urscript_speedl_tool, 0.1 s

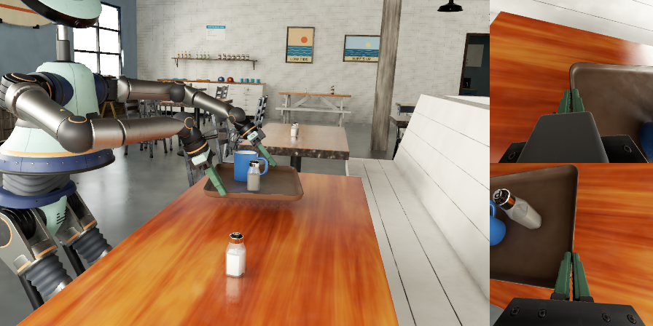R -54 345 1268, 48 86 18, -5 23 -97, 4. L 120 342 1669, 63 75 -20, -4 -23 -97, 3. Camera 439, 1 20 98, 100 -3 0

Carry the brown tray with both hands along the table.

speedl(in_tool([-0.009, -0.113, 0.025, 0.00, 0.00, 0.00]), a=5) # right
rq_move(255) # right
speedl(in_tool([0.020, -0.106, -0.018, 0.00, 0.00, 0.00]), a=5) # left
rq_move(255) # left
